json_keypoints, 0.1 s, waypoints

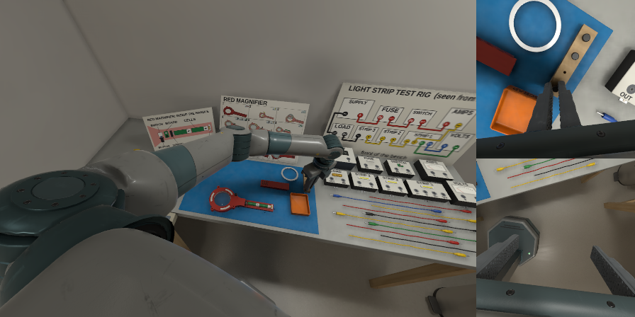R 449 -427 430, 0 0 -100, 0 -100 0, 128. L 662 17 30, 0 0 -100, 87 -49 0, 11. Base. Head 33 50. Camera 120 40 755, 54 35 -77, 55 -84 0
{"right": {"points": [449.6, -427.6, 550.1, 449.3, -353.2, 430.3, 449.4, -501.2, 429.9]}, "left": {"points": [662.7, 16.1, 150.3, 675.8, 9.0, 30.2, 649.2, 24.1, 30.3]}, "base": [0.0, 0.0, 0.000], "head": [0.580, 0.872]}

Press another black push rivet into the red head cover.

{"right": {"points": [449.5, -427.1, 550.3, 449.3, -352.9, 430.5, 449.4, -500.9, 430.2]}, "left": {"points": [662.4, 16.8, 152.2, 674.1, 10.0, 32.2, 650.9, 23.0, 32.2]}, "base": [-0.4, 0.5, 0.001], "head": [0.578, 0.872]}
